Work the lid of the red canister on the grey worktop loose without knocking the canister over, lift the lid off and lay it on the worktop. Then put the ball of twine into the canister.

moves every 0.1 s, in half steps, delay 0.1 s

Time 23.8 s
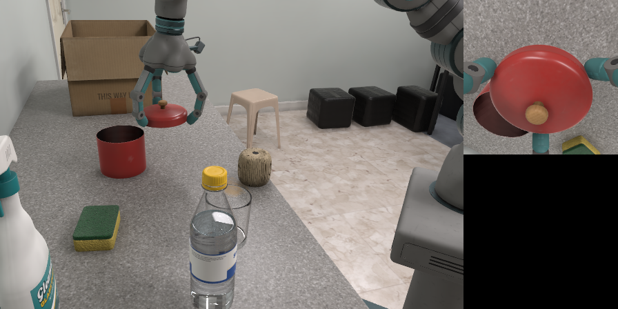C525 R468577465490600501543505410105t500438679i553531679m445532679e577502443

R576552522498500496500
R551576515500500494500
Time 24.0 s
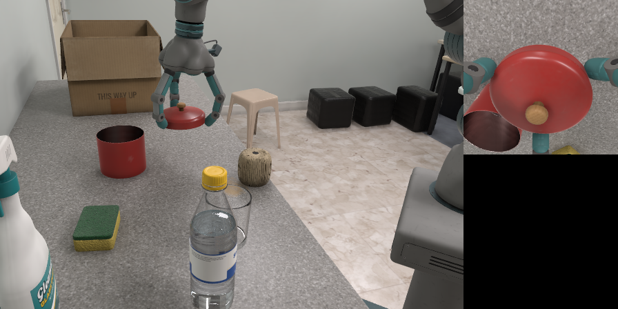C525 R477581467491600500543504410105t500438679i553531679m445532679e586496444

R526586508501500496500
R507582501501500496500
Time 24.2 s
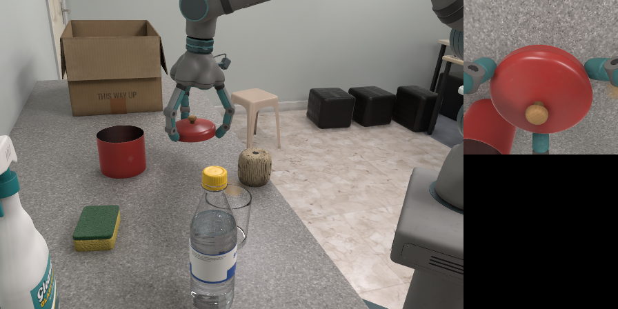C525 R482590469493600500543503410105t500438679i553531679m445532679e588494444

R500568500
R500550500500500497500
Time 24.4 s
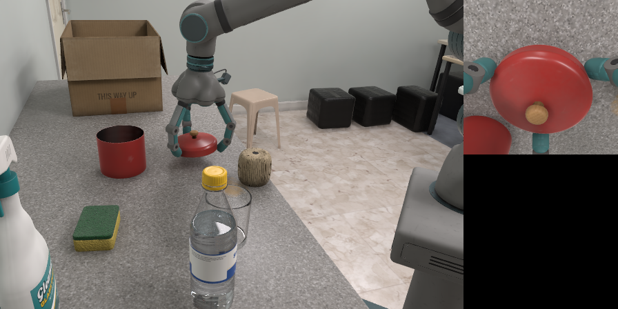C525 R482599469494600501543503410105t500438679i553531679m445532679e586496444

R501536499
R500520500e492498500
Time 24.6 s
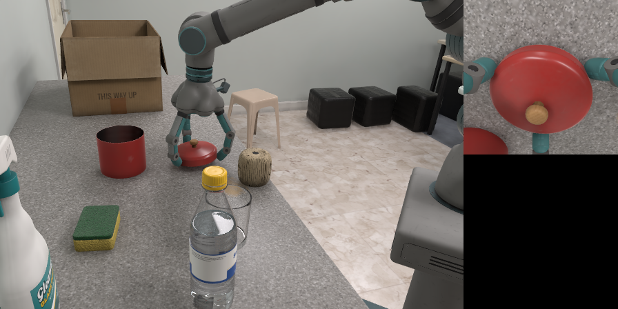C525 R482603469495600501543503410105t500438679i553531679m445532679e584498445

hold
hold
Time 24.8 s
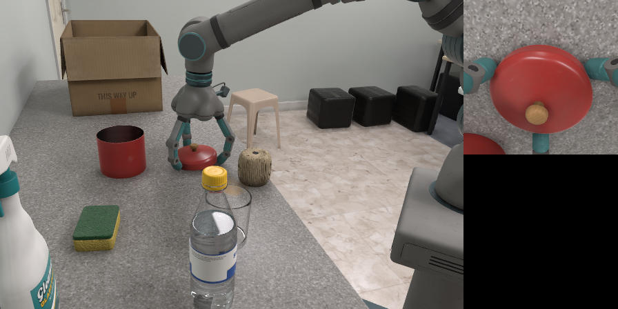C525 R482606469496600501543502410105t500438679i553531679m445532679e583498445

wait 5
Rt500513498i484490497m517490497
Rt500503500i496498500m504498500
R500498500t500498500i501501500m499501500
R500494500t500497500i503502500m497502500
R501476499500500503500t500494500i506503500m495503500
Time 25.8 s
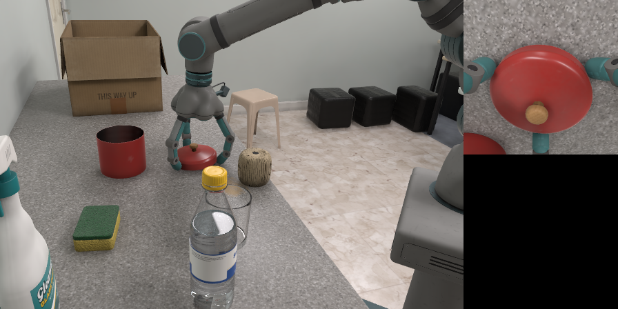C525 R482606469496600501543502410108t500436679i554531679m444532679e583498445

R501454499t500490500i509505500m492505500
R503432500500500503500t500493500i507504500m495503500
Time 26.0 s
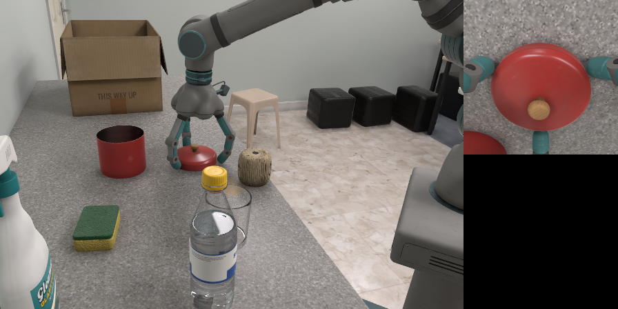C525 R482604469495600501543503410113t500434679i556533679m442534679e584497445

R507420498500500503500t500497500
R521414489500500503500
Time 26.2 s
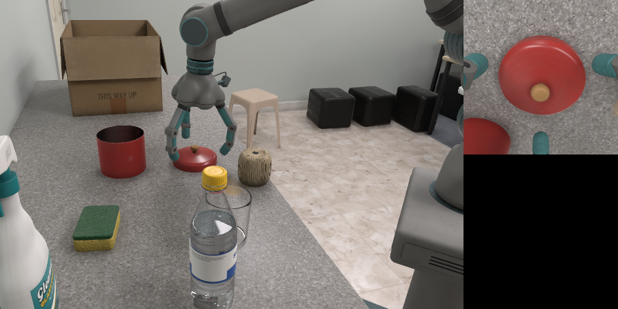C525 R482597469494600501543503410125t500427679i562536679m437536679e587495444

R536420479500500503500
R556440467500500506500
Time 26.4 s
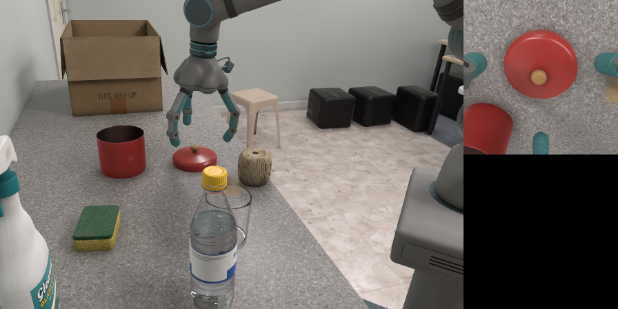C525 R484587468492600501543504410126t500427679i563536679m437537679e591492444

R574466460
R582484454500500503500
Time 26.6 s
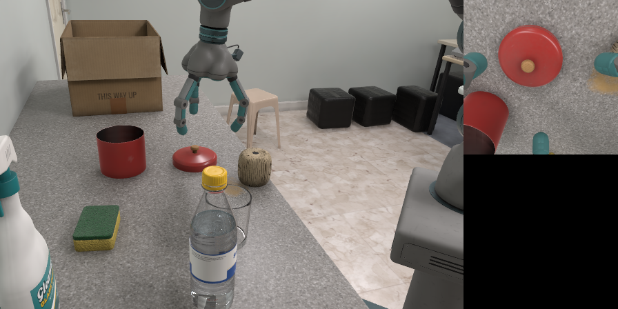C525 R490580464490599501542505410126t500427679i563536679m437537679e600487442

R582494454500500503500
R582502454500500503500
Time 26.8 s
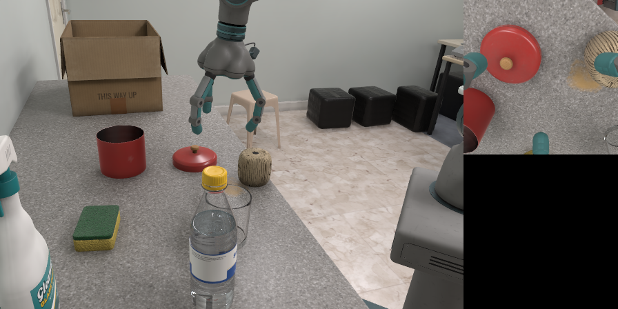C525 R499578459488599501542506410126t500427679i563536679m437537679e610483441

R578504458500500503500
R563504466
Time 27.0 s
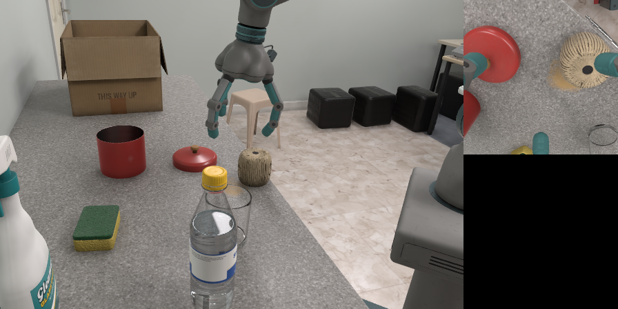C525 R508579454487599501542507410126t500427679i563536679m437537679e620480440

R546506475499500501500
R525504488
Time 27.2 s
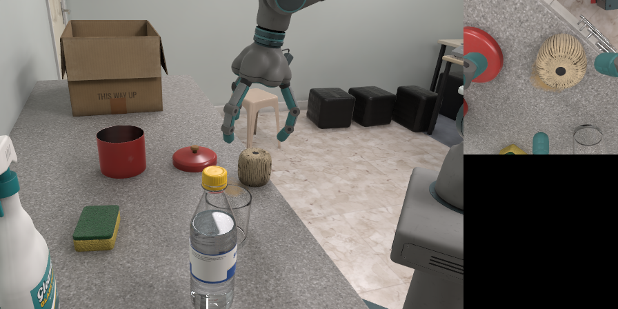C525 R515579450485599502542508410126t500427679i563536679m437537679e628479440

hold
hold
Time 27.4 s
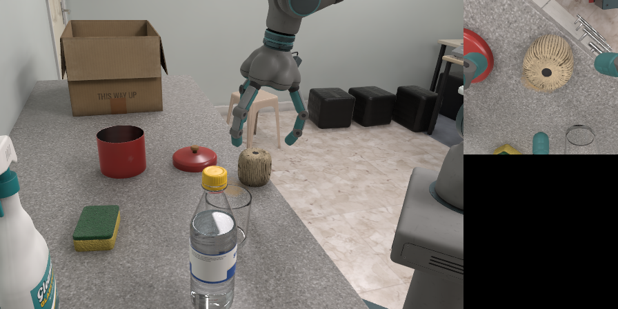C525 R518580448485599502542508410126t500427679i563536679m437537679e631479440

hold
hold
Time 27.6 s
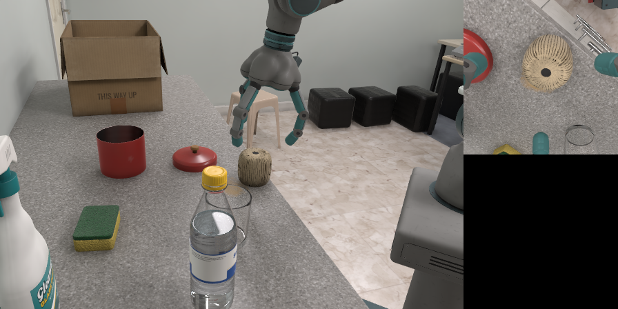C525 R518580448485599501542508410126t500427679i563536679m437537679e631479440

R500524500t500506500i495497500m505497500
R501548499t500512500i490494500m510494500
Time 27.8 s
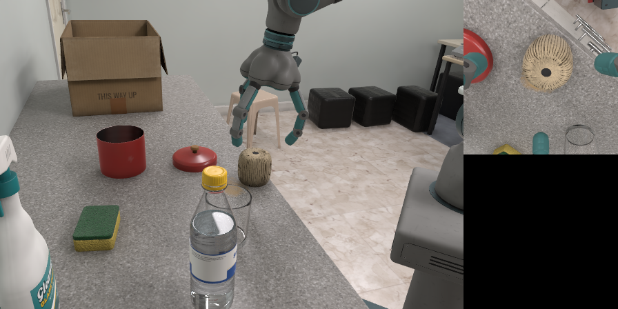C525 R518580448485599501542507410126t500427679i563536679m437537679e631479440

R503560500t500512500i490494500m510494500
R503558500t500501500i498499500m502499500
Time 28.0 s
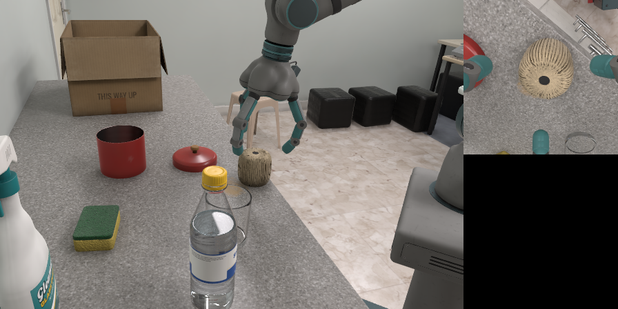C525 R518586448485599501542507410111t500436679i557533679m443533679e629479440

R503548500t500508499i490494499m510494499
R501532501t500503499i496498499m504498499
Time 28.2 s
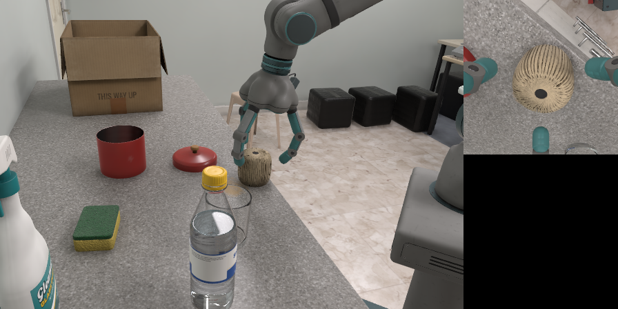C525 R518593448485599501542507410106t500437679i555532679m445532679e627480439

R501516501t500511498i487493498m513493498
Rt500499500i501501500m499501500
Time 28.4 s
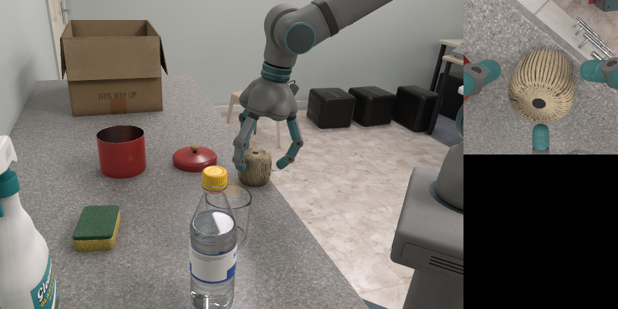C525 R518596448485599501542507410094t500442678i549528678m451528678e625480439

Rt500498501i503501501
hold
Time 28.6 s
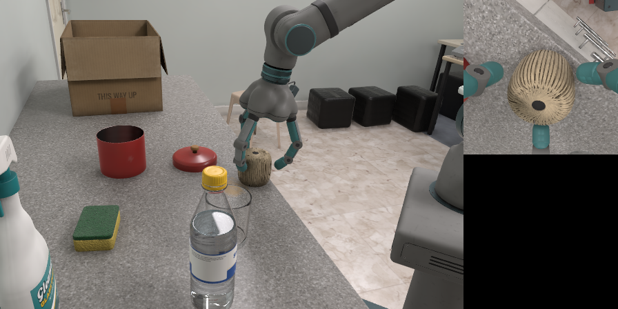C525 R518596448485599501542507410087t500445678i545527678m455527678e625480439

Rt500506501i495497501m505497501
Rt500512500i490494500m510494500
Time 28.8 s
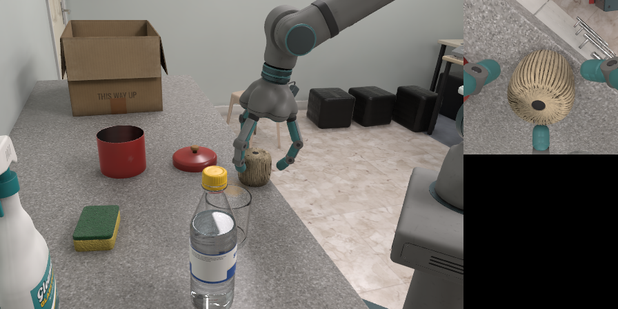C525 R518596448485599501542507410096t500442679i550529679m450529678e625480439

Rt500512500i489494500m510494500
Rt500513500i489494500m510494500
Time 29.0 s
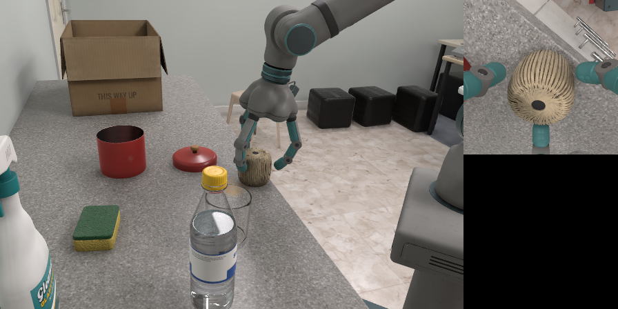C525 R518596448485599501542507410080t500450679i543525679m457525679e625480439

Rt500512500i489494500m510494500
Rt500513500i489494500m510494500
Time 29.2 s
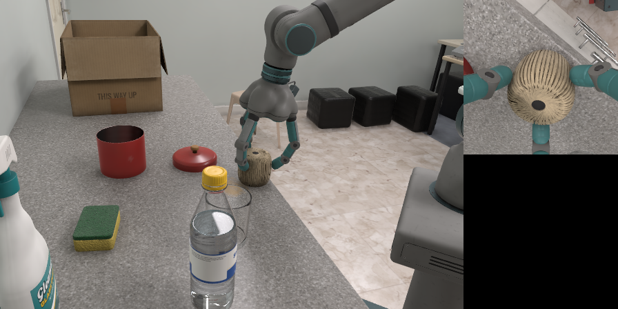C525 R518596448485599501542507410068t500457679i538522679m462522679e625480439

Rt500503498i497498498m503498498
Rt500506497i492494496m508495496
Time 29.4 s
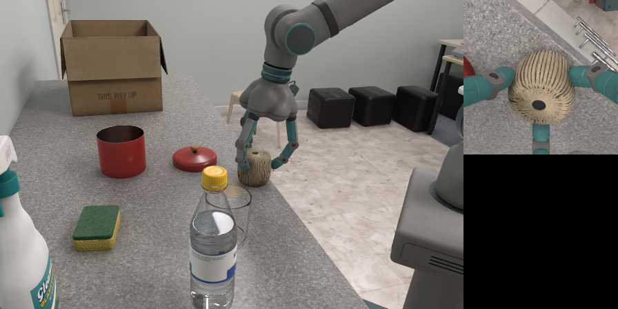C525 R518596448485599501542507410066t500459680i537522680m462522680e625480439

Rt500510495i487491493m514492493
Rm514492495
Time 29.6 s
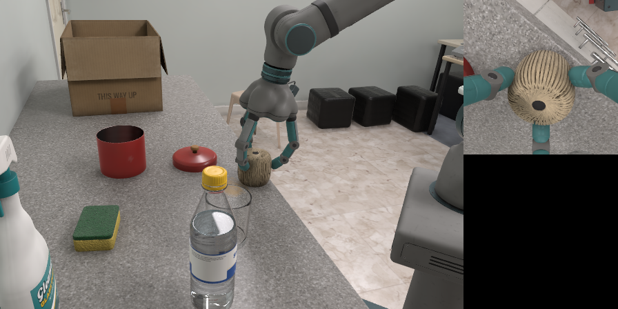C525 R518596448485599501542507410066t500458679i537521679m463522679e625480439

R500496500
R500476500i486493495
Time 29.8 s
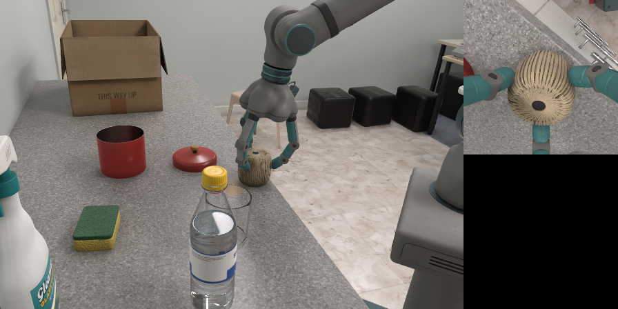C525 R518596448485599501542507410065t500458679i537521679m463522678e625480439

R500452500
R497426500
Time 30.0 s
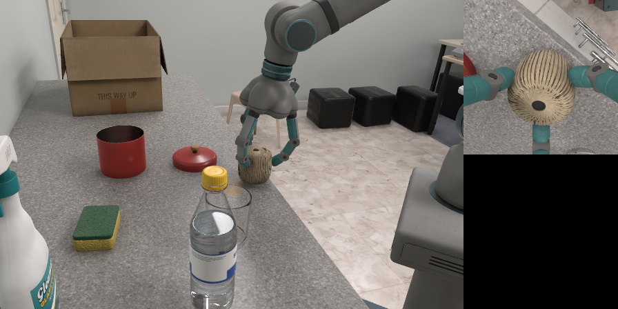C525 R518593448485599501542507410065t500459679i537521679m463522679e626480439

R493412502501500501500
R475408504
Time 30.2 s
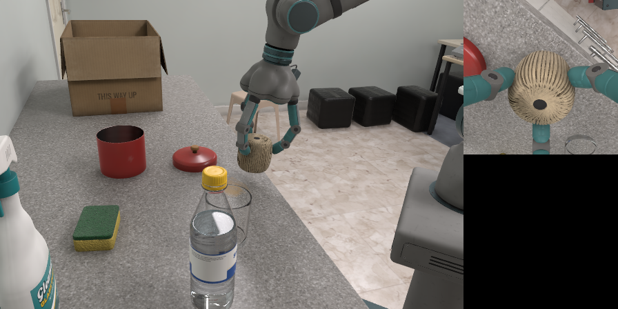C525 R518584448484599501542508410065t500459679i537521679m463522679e629479440

R453416506500500503500
R429436508
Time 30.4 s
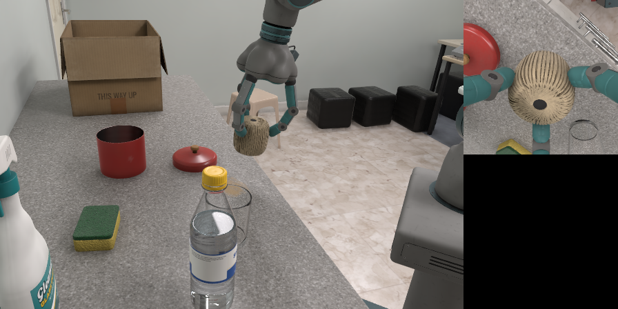C525 R514574449484599502542509410065t500459679i537521679m463522679e630479440

R414460510
R404482511500500503500
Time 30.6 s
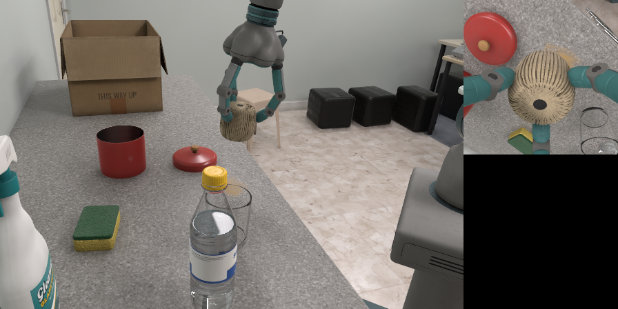C525 R506568450483599502542509410065t500459679i537521679m463522679e625479439

R400494510
R400498510
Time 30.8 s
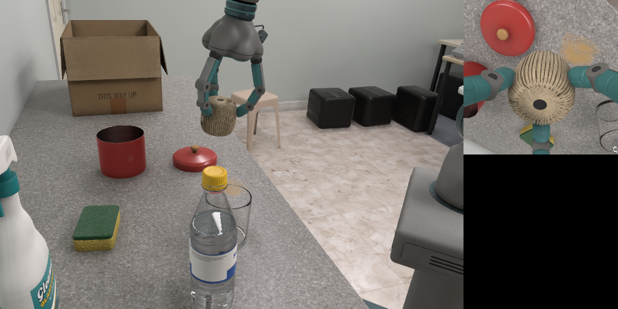C525 R495566451482598502542509410065t500459679i537521679m463522679e615481439

R400500510500498503500
R398500512500500506500
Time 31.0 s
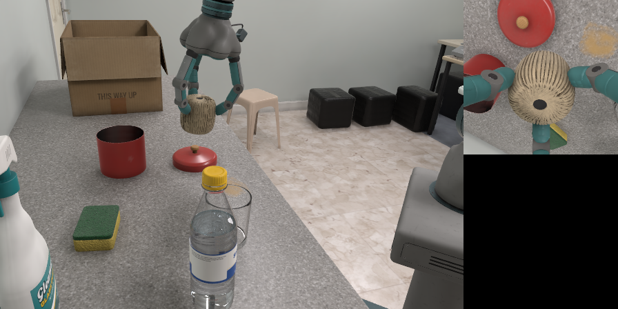C525 R484566452482598502542509410065t500459679i537521679m463522679e605485439

R400500513
R404498511500500506500
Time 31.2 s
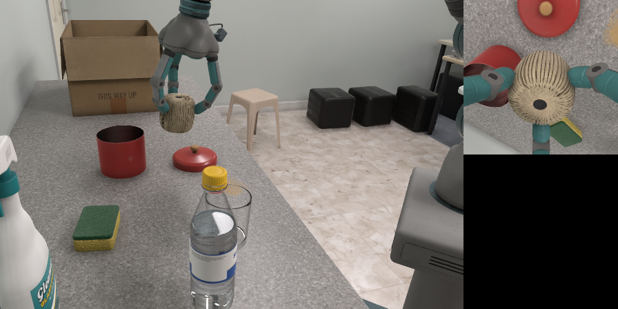C525 R475567453482598502542509410065t500459679i537521679m463522679e594489439

R408500510
R418498508
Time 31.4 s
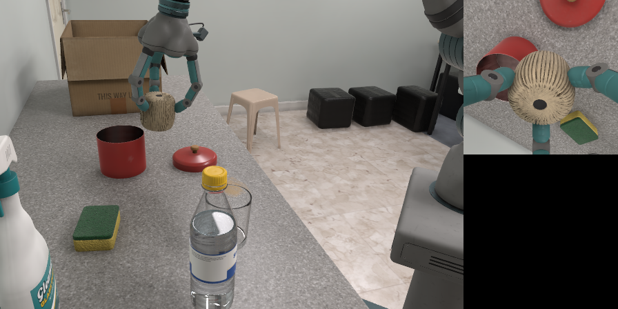C525 R462567455480598502542510410065t500459679i537521679m463522679e584496439

R429500508502500504500
R435500508
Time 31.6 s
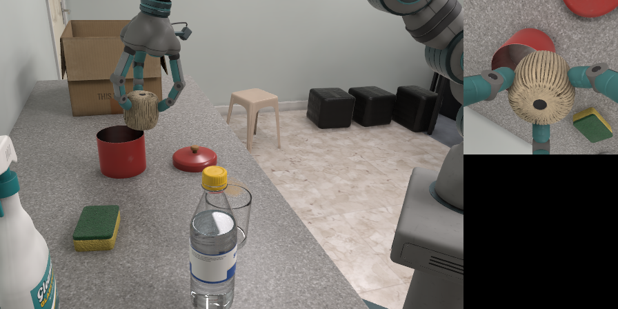C525 R453567456480598502542510410065t500459679i537521679m463522679e575504439

R448510506
R462520505
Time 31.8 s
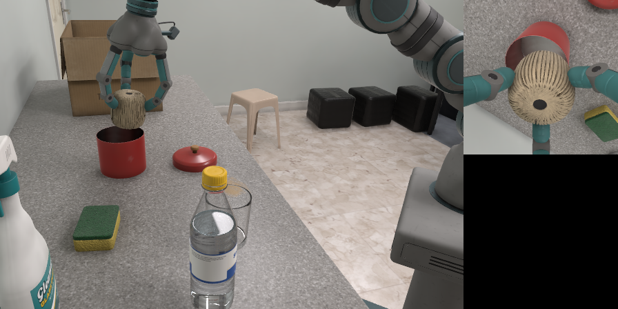C525 R446567456479598502542511410065t500459679i537521679m463522679e568512439

R479512502
R493502502
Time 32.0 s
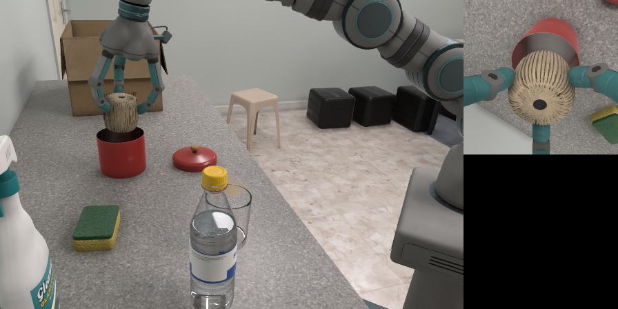C525 R443570457479598502542511410065t500459679i537521679m463522679e563518440

R500494500500500503500
hold
